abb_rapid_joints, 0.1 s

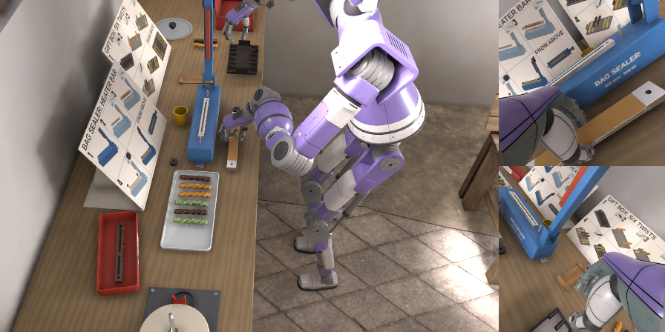R joints -17 64 31 105 83 -54 -25, 372 -452 923, 0 0 -100, 94 35 0, 34, tips 16 22 124, 24 71 125, 6 71 125, -10 40 66. L joints 56 20 -84 104 2 -82 81, 386 -35 787, 0 0 -100, -100 7 0, 28, tips 15 -25 124, 23 -68 125, 7 -68 125, -10 -40 62. Torso joints 483. Base. Camera 415 1246 2032, -5 -68 -74, -100 3 4
T_ROB_R: MoveAbsJ [-17.1,63.7,31.3,105.0,82.8,-53.7,-25.3], vmax, fine, tool0;
T_ROB_R: g_MoveTo 33.6;
T_ROB_R: Set_thumb [15.5,22.4,124.4];
T_ROB_R: Set_index [24.1,70.9,125.2];
T_ROB_R: Set_middle [5.9,71.2,125.4];
T_ROB_R: Set_ring [-10.2,40.2,65.9];
T_ROB_L: MoveAbsJ [55.6,19.6,-84.5,104.2,1.7,-82.3,81.3], vmax, fine, tool0;
T_ROB_L: g_MoveTo 28.4;
T_ROB_L: Set_thumb [15.0,-24.7,124.3];
T_ROB_L: Set_index [23.5,-68.0,125.5];
T_ROB_L: Set_middle [6.7,-68.3,125.4];
T_ROB_L: Set_ring [-9.7,-40.3,61.9];
Set_torso [483.2];
Set_base [0.0,0.0,0.0];

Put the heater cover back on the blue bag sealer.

T_ROB_R: MoveAbsJ [-17.1,63.7,31.3,104.9,82.9,-53.7,-25.4], vmax, fine, tool0;
T_ROB_R: g_MoveTo 33.8;
T_ROB_R: Set_thumb [15.4,21.7,124.3];
T_ROB_R: Set_index [24.1,70.1,125.2];
T_ROB_R: Set_middle [5.8,70.9,125.4];
T_ROB_R: Set_ring [-10.2,40.2,66.0];
T_ROB_L: MoveAbsJ [57.7,20.0,-82.1,110.2,4.8,-88.3,79.3], vmax, fine, tool0;
T_ROB_L: g_MoveTo 13.9;
T_ROB_L: Set_thumb [16.0,-31.3,122.7];
T_ROB_L: Set_index [23.0,-63.6,124.6];
T_ROB_L: Set_middle [6.6,-64.3,124.4];
T_ROB_L: Set_ring [-9.8,-40.3,60.8];
